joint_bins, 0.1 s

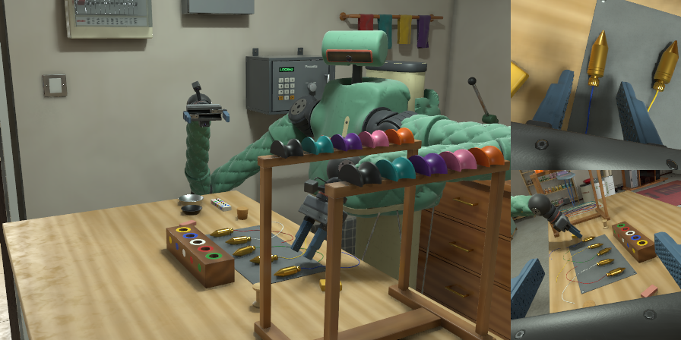R joints 39 33 -15 135 -97 59 -2, 602 -69 280, 32 95 -7, 95 -32 0, 110. L joints -13 95 11 125 -108 58 40, 665 516 57, 55 -3 -84, -5 -100 0, 44. Torso joints 477. Camera 1385 1467 537, -51 -82 -24, -85 53 0

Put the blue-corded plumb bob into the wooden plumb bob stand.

128 128 128 128 128 128 128 255 126 128 129 128 127 127 128 101 129
